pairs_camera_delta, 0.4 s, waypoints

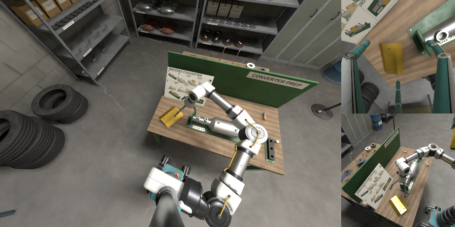R 112 -32 953, -15 29 94, 12 95 -28, 175, tips 0 -97 199, 84 48 200, -84 48 199. Base. Camera 991, 0 -46 -89

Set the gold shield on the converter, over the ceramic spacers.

position x=-99 y=-26 z=+28 rotation rx=+7.6 ry=-8.3 rz=-17.2 thumb thumb_x=+0 thumb_y=+0 thumb_z=+0 index index_x=+0 index_y=+0 index_z=-1 middle middle_x=+0 middle_y=+0 middle_z=+0 | base forward=+0 left=+0 turn_left=+0.0
